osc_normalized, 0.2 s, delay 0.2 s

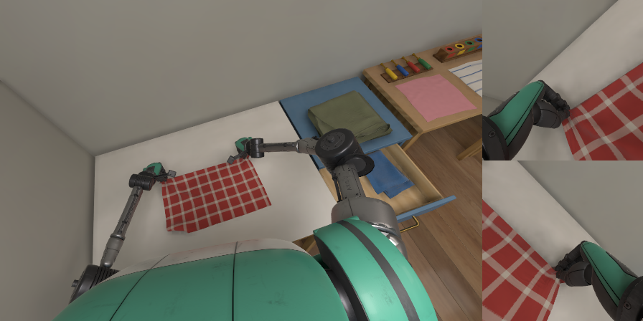R 593 -164 831, 3 1 -100, 98 18 3, 0, tips 14 41 125, 22 52 126, 3 50 126, -13 47 122, -27 49 109. L 604 202 835, 3 0 -100, -100 6 -3, 0, tips 17 -41 124, 22 -52 126, 5 -49 126, -12 -47 122, -28 -49 109. Base. Camera 45 -62 1714, 51 -8 -86, -30 -95 -9

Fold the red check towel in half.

[-0.085, -0.016, 0.175, -0.003, 0.027, -0.001, 1.00, 0.000, 0.000, 0.000, 0.000, 0.000, 0.000, 0.000, 0.000, 0.000, 0.000, 0.000, 0.000, 0.000, 0.000, 0.000, -0.101, -0.015, 0.174, 0.002, 0.031, 0.012, 1.00, 0.000, 0.000, 0.000, 0.000, 0.000, 0.000, 0.000, 0.000, 0.000, 0.000, 0.000, 0.000, 0.000, 0.000, 0.000, 0.000, 0.000, 0.000]
